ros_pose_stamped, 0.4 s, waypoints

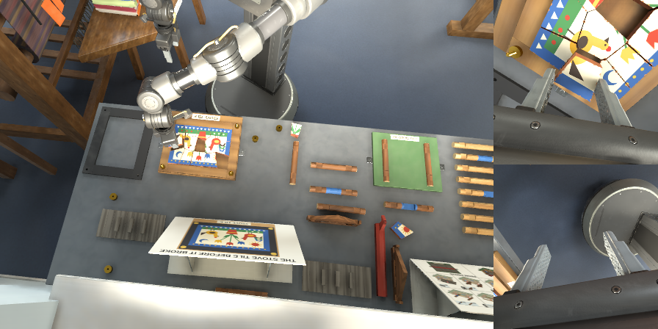R 357 -145 122, 0 0 -100, -92 -39 0, 71. L 629 75 75, -10 -6 -99, 63 77 -11, 53. Base. Camera 900 587 1179, -29 -20 -94, -58 81 1
right_pose: {position: {x: 0.3574, y: -0.1447, z: 0.1217}, orientation: {x: 0.835, y: -0.551, z: 0.001, w: 0.001}}
right_gripper: {position: 0.0709}
left_pose: {position: {x: 0.6292, y: 0.0752, z: 0.0751}, orientation: {x: -0.336, y: -0.940, z: 0.045, w: 0.039}}
left_gripper: {position: 0.0532}
base: {forward: 0.0000, left: 0.0000, turn_left: 0.000}

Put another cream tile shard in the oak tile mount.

right_pose: {position: {x: 0.3574, y: -0.1436, z: 0.1223}, orientation: {x: 0.835, y: -0.551, z: 0.001, w: 0.001}}
left_pose: {position: {x: 0.6292, y: 0.0753, z: 0.0614}, orientation: {x: -0.334, y: -0.941, z: 0.045, w: 0.036}}
left_gripper: {position: 0.0452}
